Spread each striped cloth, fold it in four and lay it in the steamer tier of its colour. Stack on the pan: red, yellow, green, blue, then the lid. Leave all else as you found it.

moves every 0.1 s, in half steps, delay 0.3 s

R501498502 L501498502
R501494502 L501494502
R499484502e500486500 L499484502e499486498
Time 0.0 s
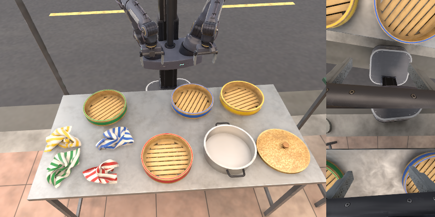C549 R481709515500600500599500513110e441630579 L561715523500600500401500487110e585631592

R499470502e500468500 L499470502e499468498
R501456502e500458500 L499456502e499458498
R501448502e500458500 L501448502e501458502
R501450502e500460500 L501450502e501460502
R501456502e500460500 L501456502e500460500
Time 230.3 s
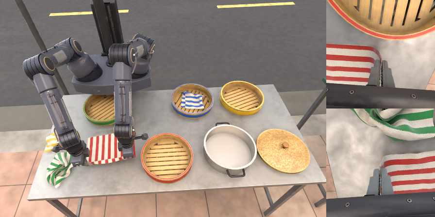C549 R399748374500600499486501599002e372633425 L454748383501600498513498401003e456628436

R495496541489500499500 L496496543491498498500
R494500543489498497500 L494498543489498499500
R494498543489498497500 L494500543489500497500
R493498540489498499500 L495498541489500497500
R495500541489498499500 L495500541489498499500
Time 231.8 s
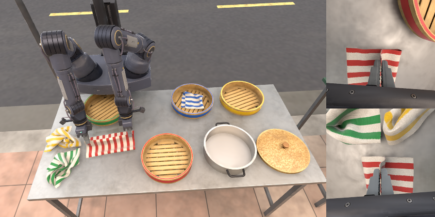C549 R394754406505596472483529594002e397622437 L450754415505596472516472405003e441622445

R499522519498500501500 L499524519
R496520516 L498522515498500499500
R498512509 L499512511
R499504504 L500502506500500500500
hold
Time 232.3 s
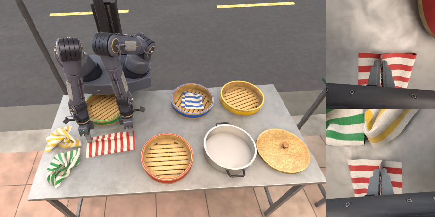C549 R393761411505595470483530594002e405629436 L449761421505595471516470406003e439628441

hold
R501498502499500498508 L500498500500500500507
R501498502498500499518 L500498500498500501517
R500496500
R499496502500502500520 L501496504499498498520
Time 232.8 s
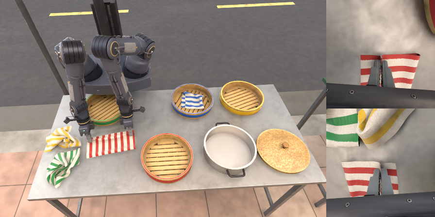C549 R393762412505595470483530594002e405630436 L449762422505595470516470406003e439628441

R497492511 L500492513
R496490522500500500505 L496490522500500500508
R497486526 L495486524
R497482526 L497482524e509482508
R497480520511500501500 L497480518511500501500
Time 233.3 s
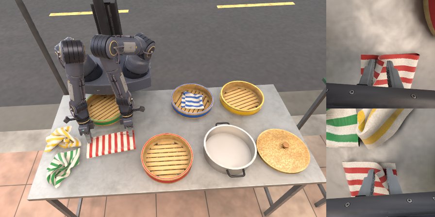C549 R392761413506595470484531594026e406629437 L449761423506595470517469406026e438627443

R500480513522500504504 L497478511522500504504
R499476504526500505500 L497474505526500505500
R499470504526500505500 L501470504526500505500
R498462501526500505500 L501464502526500505500
R500462500526500505500 L501464502524500505500
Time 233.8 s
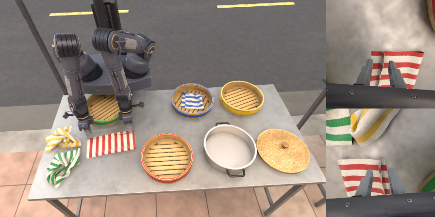C549 R392756418504598480483520596030e394620437 L448756428504598480517480404030e443620446

R498476501 L501476502516500504500
R499492502504500501503 L501492502506500500503
hold
hold
hold
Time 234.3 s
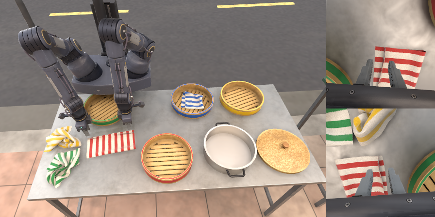C549 R391749418500600499483501599030e373616436 L448748428500600500518500402030e449614449

hold
hold
hold
R513504488500500500489 L496506487500500500488
R526510476500500500478 L490512472500500500478
R528516473 L488516466
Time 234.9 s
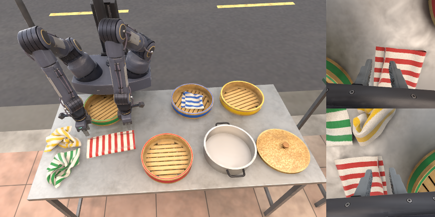C549 R391749418500600499483501599033e373616436 L448749428500600500518500402033e448614449

R524516476502498499467 L492516471500500500471
R520516482 L494516479
R511518486501500502500 L496518485
R506522492 L497522490
R504522493 L500524494
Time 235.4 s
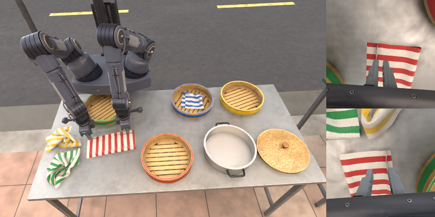C549 R397752412501600500482500598014e376622432 L446752420500600500518500402000e446620445

R501524496 L501524496
R499526498 L501524496
R499528498 L501528498
R500526500 L502528499
R500516500 L500516500
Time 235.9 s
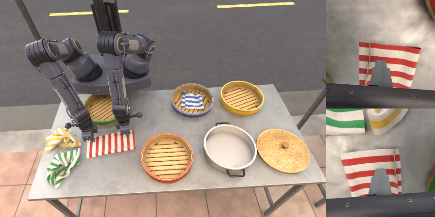C549 R399759409500600501482499598000e379628428 L445759418500600500517500402000e445626440

hold
R501498502
hold
L501500502
R501500502
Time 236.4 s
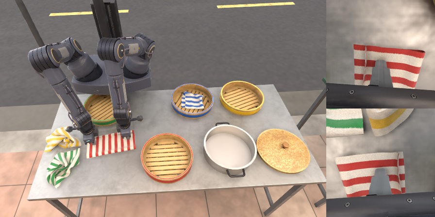C549 R399764409500600501482499598000e380631427 L445764417500600500518500402000e445629438

L501500502
R501502502 L501500502
L501502502
hold
R501500502
hold
L501500502
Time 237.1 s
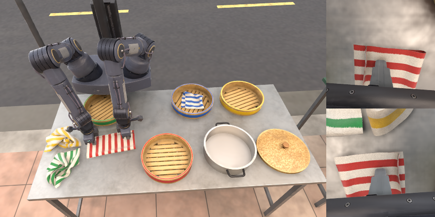C549 R399764409500600501482499598000e380631427 L445764417500600500517500402000e445630438

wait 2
R501500502500500500512 L501500502498500501512
R500500506 L500500506
R498498513500500500524 L498498513500500500524
R496498516 L496500516
R498500515498500501521 L498500515500500500519
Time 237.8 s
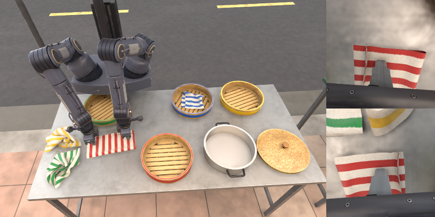C549 R399764409500600501482499598000e380631426 L446764418500600499518499402003e445630438

R498500515 L498500515
R498498515500500500512 L498500515500500500511
R498500515 L498500515
R498500513 L498500513
R498500509 L498500509
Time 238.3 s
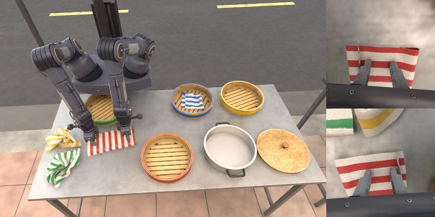C549 R398764413500600500483500598048e382630428 L445764422500600500517500402047e445629438

R499500504 L499500504
hold
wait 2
R501500502502500499500 L501500502502500501500
R501500502504500501500
L501500502502500499500
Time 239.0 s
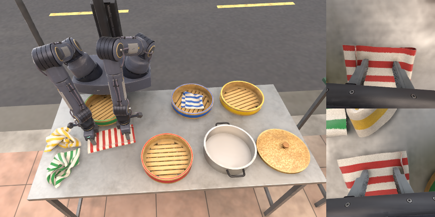C549 R398764415500600500483500598047e383630428 L444764423500600500517500402047e444629439

R499502502500500500509 L501502504502500499510
R498502507 L500502506
R499500511500500500518 L499502511500500500518
R500500513 L498500513
R500502513500500500527 L498500513500500500527
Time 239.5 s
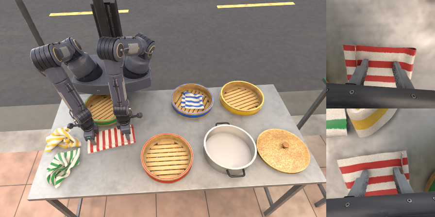C549 R398764415500600502483498598048e382630428 L444764423500600501518501402048e445629439

R498500513 L500502513
R497500511 L500502513
hold
R499500504
hold
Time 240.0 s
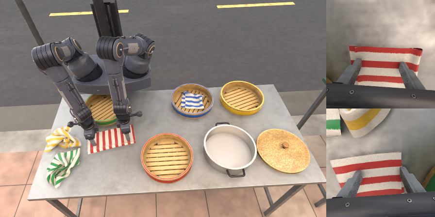C549 R397764418500600501483499598074e383629428 L444764426500600501517501402074e444628439

hold
R501492502 L499490504
R501482502 L499480504
R499476502 L501476502
R497476503 L500478500
R498474501 L500482500
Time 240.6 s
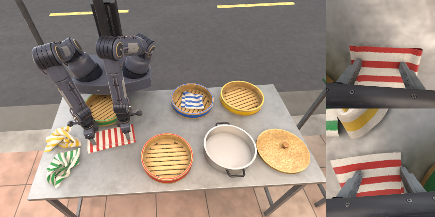C549 R397763418500600501483499598075e383628429 L444763427500600501517501402075e444626440

R498476501500500500497 L500486500500502500497
R496478499500504500500 L501492502500516500500
R493478498500508500500 L501494502500530500500
R488478495500510500500 L502496501500538500496
R484478494500510500493 L502496501501538502494
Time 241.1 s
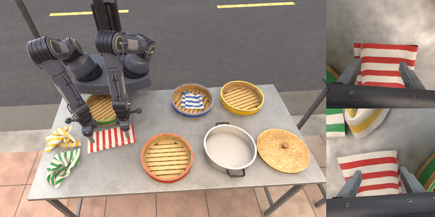C549 R396757418500600502483498598075e379622432 L444758427500600501515501401075e444623443

R481478491500508500500 L502496499501538502500
R478478488500508500496 L502496499498536501497
R474478483500510500500 L502498501498536501500
R470478482500510500497 L504498501500538500496
R465480479500510500500 L506498500500536500500
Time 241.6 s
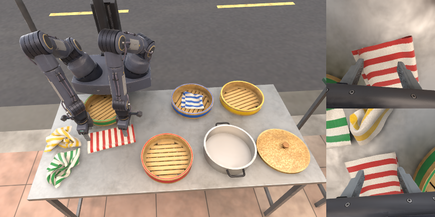C549 R392751416500600502491498600060e372618434 L444757426500600502480502402062e448622442

R462480476498508501496 L504496499500536500497
R459478474498508501500 L504496499500538500500
R457478473501510502497 L506498500500536500497
R452480470500510500500 L506498500498536501500
R451480468500510500496 L506498498498536501497
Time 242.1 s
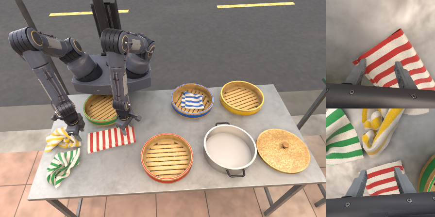C549 R383745409500600501500499600053e362615437 L445757426500600501447501415056e451622442

R446480466498508501500 L506498498500536500500
R441480463498508501497 L508498500500538500497
R441480461500510500500 L508498500501538502500
R438478460500510500496 L508498498501536502497
R434480459500510500500 L510498497500536500500
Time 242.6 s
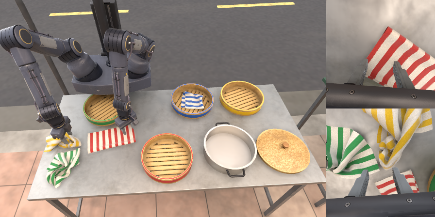C549 R368740400500600501509499600043e351615439 L447757425500600501421501439046e454621441

R433480457498510501497 L510498497498536501496
R433482455499508502500 L510500497498536501500
R435482456501508502500 L508500500500534500500
R457488473 L506498500500522500500
hold
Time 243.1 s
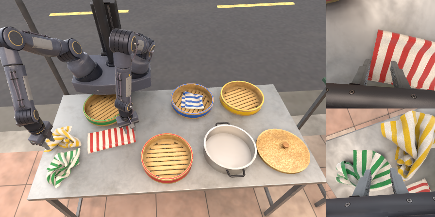C549 R350735388500600501518499598036e342618440 L449756424500600500405500470040e460622440

hold
L501500502
hold
hold
L500506506499496502500
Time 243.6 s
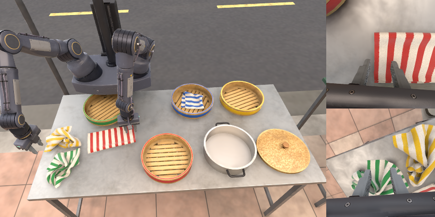C549 R343733383500600501521499598036e340620440 L450756424500600501401500483040e461622439

L501512512499492502496
L501514512499492502500
L500514508499492502500
L502516506
L501516502
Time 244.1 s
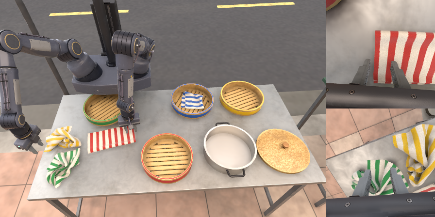C549 R343733383500600501521499598036e340620440 L450759425498600500402498479039e460623438

L500516500
L501514502
L501508502
hold
hold
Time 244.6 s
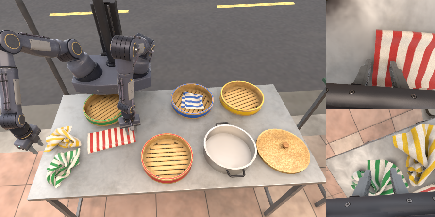C549 R343733383500600501521499598036e340620440 L450763426498600500403498477036e459627436

hold
L501500502
L501502502
L501504502
L502504501
L502504501
L501504502
L501504502
